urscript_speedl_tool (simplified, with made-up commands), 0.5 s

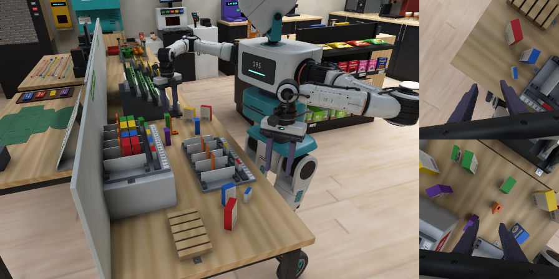R -206 549 1304, -1 100 -1, 75 1 66, 48. L 207 542 770, -4 100 -6, -88 0 47, 54. Base. Camera 706, -1 49 87, 100 3 0

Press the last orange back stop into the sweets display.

right: speedl(in_tool([0.031, 0.012, 0.011, -0.01, 0.01, 1.50]), a=5)
right: rq_move(160)
left: speedl(in_tool([0.000, 0.000, 0.000, 0.00, 0.00, 0.00]), a=5)
left: rq_move(148)
set_base([0.000, 0.000, 0.000])
